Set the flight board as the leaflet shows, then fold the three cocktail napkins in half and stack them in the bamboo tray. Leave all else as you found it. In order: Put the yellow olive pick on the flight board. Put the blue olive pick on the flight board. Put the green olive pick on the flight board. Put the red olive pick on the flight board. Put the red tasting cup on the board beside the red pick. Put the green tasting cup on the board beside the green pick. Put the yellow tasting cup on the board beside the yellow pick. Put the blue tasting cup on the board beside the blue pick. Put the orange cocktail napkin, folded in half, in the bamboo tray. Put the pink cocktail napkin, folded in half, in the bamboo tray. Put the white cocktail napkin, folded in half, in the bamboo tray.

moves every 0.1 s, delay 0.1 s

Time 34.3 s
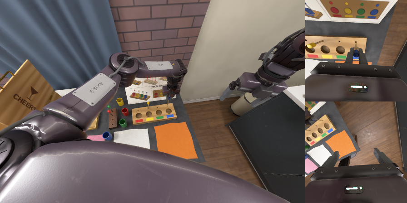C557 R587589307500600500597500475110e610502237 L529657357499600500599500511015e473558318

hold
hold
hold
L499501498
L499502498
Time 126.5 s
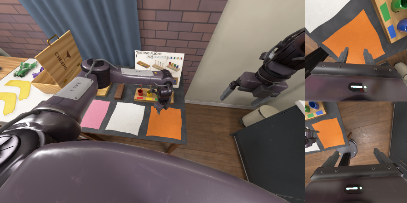C557 R587589307500600500597500475110e610502237 L514660334500600500570500571047e446565323

L484507495500483500500
L485506494500483500500
L485506494500482500500
L484507495500482500500
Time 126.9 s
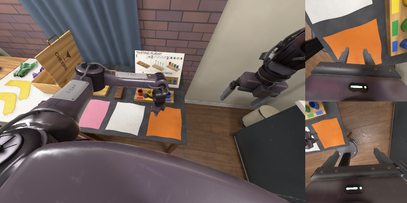C557 R587589307500600500597500475110e610502237 L508663332500600500548500588044e440568322

L484507494500482500500
L486506494500483500500
L487505495500485500500
L490504496500489500500
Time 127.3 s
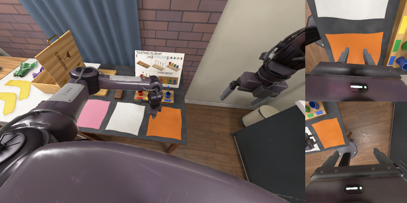C557 R587589307500600500597500475110e610502237 L501666330500600500523500597044e434572320

L493503497500492500500
hold
hold
hold
